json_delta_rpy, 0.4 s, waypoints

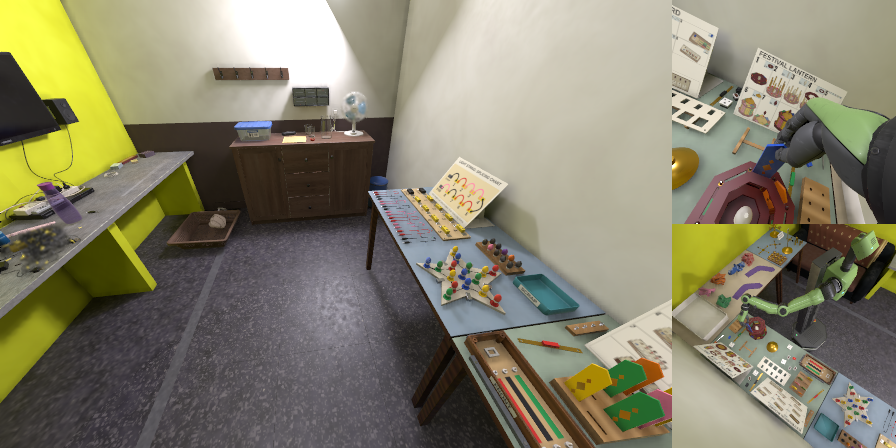R -228 -722 1050, 20 -1 -98, 18 -98 5, 0, tips 15 39 124, 24 52 126, 6 54 125, -10 44 56. Base. Camera 137 9 1529, 81 8 -58, 10 -99 0

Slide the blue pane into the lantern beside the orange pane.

{"arm": {"position": {"x": -0.1, "y": -0.3, "z": -45.8}, "rotation": {"roll": 0.0, "pitch": -0.1, "yaw": 0.1}, "thumb": {"thumb_x": 4.0, "thumb_y": 16.0, "thumb_z": -5.0}, "index": {"index_x": -2.0, "index_y": -11.0, "index_z": -4.0}, "middle": {"middle_x": -0.4, "middle_y": -5.5, "middle_z": -3.3}, "ring": {"ring_x": 0.0, "ring_y": -0.9, "ring_z": 0.0}}}
